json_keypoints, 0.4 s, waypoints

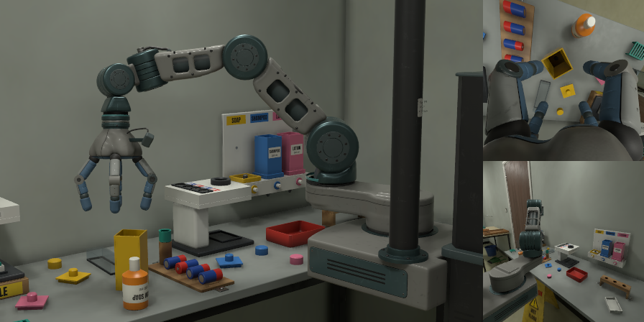R 504 402 181, -10 11 -99, 59 81 3, 101, tips 0 -60 157, 60 0 157, 0 60 157, -60 0 157. Base. Camera -803 1274 528, 71 -68 -16, -69 -72 -1
{"arm": {"points": [516.0, 389.3, 299.7, 468.0, 353.3, 179.4, 539.3, 451.1, 182.7], "thumb": [0.0, -60.2, 157.3], "index": [59.6, 0.0, 157.3], "middle": [0.0, 59.8, 157.3], "ring": [-60.1, 0.0, 157.2]}, "base": [0.0, 0.0, 0.000]}

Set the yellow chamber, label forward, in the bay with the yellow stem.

{"arm": {"points": [522.9, 343.1, 289.2, 441.1, 352.2, 182.9, 553.4, 395.4, 169.2], "thumb": [0.0, -59.8, 156.7], "index": [60.0, 0.0, 157.3], "middle": [0.0, 59.7, 157.1], "ring": [-60.5, 0.0, 156.8]}, "base": [0.1, 0.0, 0.000]}
